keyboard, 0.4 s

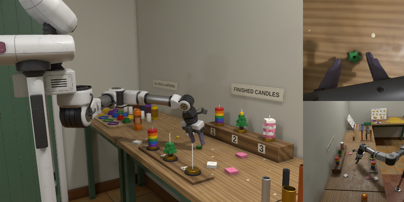R 217 444 1370, 28 93 24, 65 0 -76, 52. Base. Camera 483, -1 17 99, 100 3 0

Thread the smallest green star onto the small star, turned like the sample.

> d1 f19
